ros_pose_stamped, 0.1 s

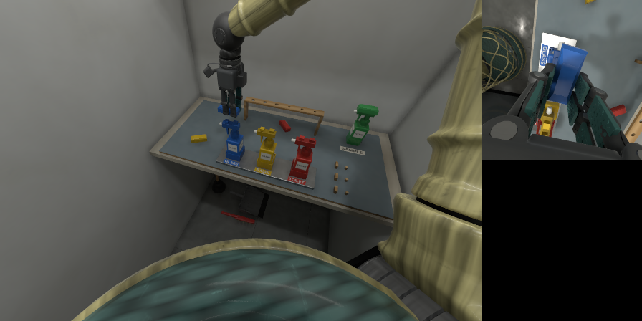R 692 -117 259, 0 0 -100, 79 -61 0, 29. Camera 124 -19 643, 63 -14 -76, -22 -97 0
pose: {position: {x: 0.6922, y: -0.1172, z: 0.2591}, orientation: {x: 0.898, y: 0.441, z: 0.000, w: 0.001}}
gripper: {position: 0.0285}

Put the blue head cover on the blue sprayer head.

pose: {position: {x: 0.6806, y: -0.1199, z: 0.2449}, orientation: {x: 0.882, y: 0.472, z: -0.004, w: -0.002}}
gripper: {position: 0.0000}
